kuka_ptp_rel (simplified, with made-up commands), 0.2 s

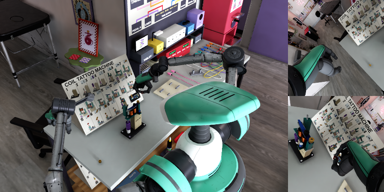R joints -34 120 38 110 103 -41 11, 517 -233 1049, 0 0 -100, 88 48 0, 3, tips 18 33 106, 19 58 108, 6 44 65, -10 42 58, -22 41 53. L joints 113 70 -76 112 88 -86 33, 472 257 1200, -1 0 -100, -98 18 1, 17, tips 15 -25 124, 15 -69 126, 7 -44 74, -10 -40 66, -21 -39 59. Torso joints 277. Base. Camera -223 566 1950, 51 -56 -65, -74 -67 0

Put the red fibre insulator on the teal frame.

R: PTP_REL {A1 -2.60, A2 1.21, A3 4.16, A4 -1.26, A5 6.86, A6 -1.41, A7 -9.97}
R: GRIP(0.0)
L: GRIP(16.9)
